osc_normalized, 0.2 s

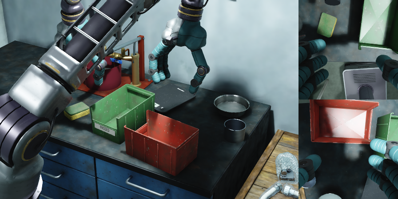R 796 -280 1144, -15 13 -98, 15 98 11, 103, tips 0 -74 232, 37 57 234, 0 57 234, -37 57 234. L 735 80 1125, 17 6 -98, -11 -99 -8, 106, tips 0 76 232, 37 -59 235, 0 -59 235, -37 -59 235. Camera -674 -873 1985, 78 37 -50, 42 -91 -1

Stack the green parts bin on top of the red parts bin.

[0.107, 0.227, -0.135, 0.038, 0.036, -0.043, 0.20, 0.000, 0.048, 0.000, 0.000, -0.046, 0.000, 0.000, -0.046, 0.000, 0.000, -0.046, 0.000, 0.043, -0.040, -0.133, 0.015, -0.044, -0.020, 0.16, 0.000, -0.041, 0.000, 0.000, 0.046, 0.000, 0.000, 0.046, 0.000, 0.000, 0.047, 0.000]
